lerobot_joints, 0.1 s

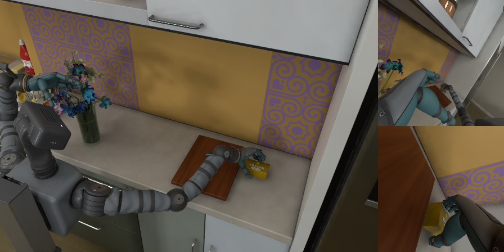R joints 62 55 -33 53 31 -53 -12, 573 -594 25, 9 -58 -81, 98 -11 18, 79, tips 15 0 124, 21 94 125, 4 93 125, -13 94 121, -27 94 108. L joints 97 48 -18 116 110 -72 87, 262 46 418, -20 -91 -35, -91 31 -27, 96, tips 15 12 123, 21 -106 124, 4 -106 125, -13 -107 122, -28 -104 102. Torso joints 621. Camera -449 -754 1070, 70 32 -63, 41 -91 0
{"right_j1.pos": 61.7, "right_j2.pos": 55.3, "right_j3.pos": -32.8, "right_j4.pos": 53.0, "right_j5.pos": 31.2, "right_j6.pos": -52.7, "right_j7.pos": -12.2, "right_grip.pos": 82, "right_thumb_x.pos": 14.7, "right_thumb_y.pos": -0.3, "right_thumb_z.pos": 124.4, "right_index_x.pos": 21.4, "right_index_y.pos": 93.6, "right_index_z.pos": 125.2, "right_middle_x.pos": 3.9, "right_middle_y.pos": 93.5, "right_middle_z.pos": 125.2, "right_ring_x.pos": -12.6, "right_ring_y.pos": 93.6, "right_ring_z.pos": 121.3, "right_little_x.pos": -27.2, "right_little_y.pos": 93.8, "right_little_z.pos": 107.5, "left_j1.pos": 96.8, "left_j2.pos": 48.0, "left_j3.pos": -18.3, "left_j4.pos": 116.2, "left_j5.pos": 110.2, "left_j6.pos": -72.3, "left_j7.pos": 87.2, "left_grip.pos": 100, "left_thumb_x.pos": 15.0, "left_thumb_y.pos": 12.0, "left_thumb_z.pos": 123.1, "left_index_x.pos": 21.1, "left_index_y.pos": -105.6, "left_index_z.pos": 124.2, "left_middle_x.pos": 4.0, "left_middle_y.pos": -106.2, "left_middle_z.pos": 125.3, "left_ring_x.pos": -12.6, "left_ring_y.pos": -106.9, "left_ring_z.pos": 121.5, "left_little_x.pos": -28.1, "left_little_y.pos": -104.4, "left_little_z.pos": 102.2, "t1.pos": 621.0}

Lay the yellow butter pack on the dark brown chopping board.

{"right_j1.pos": 66.6, "right_j2.pos": 54.0, "right_j3.pos": -31.0, "right_j4.pos": 43.5, "right_j5.pos": 40.1, "right_j6.pos": -51.7, "right_j7.pos": -23.4, "right_grip.pos": 82, "right_thumb_x.pos": 14.8, "right_thumb_y.pos": -0.2, "right_thumb_z.pos": 124.4, "right_index_x.pos": 21.3, "right_index_y.pos": 94.0, "right_index_z.pos": 125.1, "right_middle_x.pos": 3.8, "right_middle_y.pos": 93.2, "right_middle_z.pos": 125.2, "right_ring_x.pos": -12.5, "right_ring_y.pos": 93.4, "right_ring_z.pos": 121.2, "right_little_x.pos": -27.5, "right_little_y.pos": 94.5, "right_little_z.pos": 107.3, "left_j1.pos": 96.7, "left_j2.pos": 48.0, "left_j3.pos": -18.2, "left_j4.pos": 116.2, "left_j5.pos": 110.3, "left_j6.pos": -72.3, "left_j7.pos": 87.1, "left_grip.pos": 100, "left_thumb_x.pos": 15.0, "left_thumb_y.pos": 12.0, "left_thumb_z.pos": 123.1, "left_index_x.pos": 21.1, "left_index_y.pos": -105.6, "left_index_z.pos": 124.2, "left_middle_x.pos": 4.0, "left_middle_y.pos": -106.2, "left_middle_z.pos": 125.3, "left_ring_x.pos": -12.6, "left_ring_y.pos": -106.9, "left_ring_z.pos": 121.5, "left_little_x.pos": -28.1, "left_little_y.pos": -104.4, "left_little_z.pos": 102.2, "t1.pos": 621.0}
